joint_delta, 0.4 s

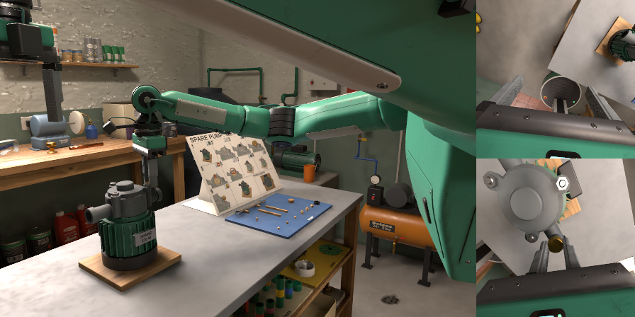R joints 73 26 -61 70 -112 104 162, 731 -201 1023, 1 0 -100, 82 -57 0, 25. L joints 114 33 -99 81 -71 97 -133, 658 194 1225, 0 0 -100, 0 -100 0, 110. Torso joints 687. Base. Camera 228 518 1265, 33 -92 -21, -94 -34 -1

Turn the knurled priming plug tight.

R500499500498500500499515 B500500500
